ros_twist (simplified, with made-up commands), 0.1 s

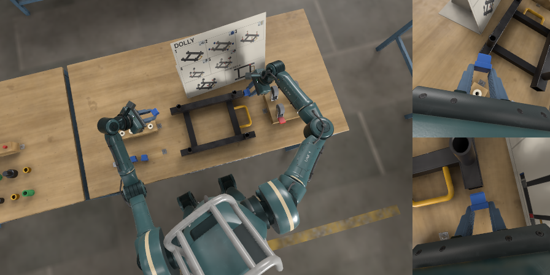R 528 -395 887, 4 33 -94, 99 -14 0, 28. L 575 86 987, 15 -68 -72, -98 -21 0, 28. Base. Camera 221 -30 1990, 16 -7 -98, -40 -92 0

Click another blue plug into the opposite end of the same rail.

right_twist: {linear: {x: 0.000, y: 0.000, z: 0.000}, angular: {x: 0.00, y: 0.00, z: 0.00}}
right_gripper: {position: 0.000}
left_twist: {linear: {x: 0.052, y: -0.067, z: -0.170}, angular: {x: 0.00, y: 0.01, z: -0.75}}
left_gripper: {position: 0.000}
cmd_vel: {linear: {x: 0.000, y: 0.000}, angular: {z: 0.00}}
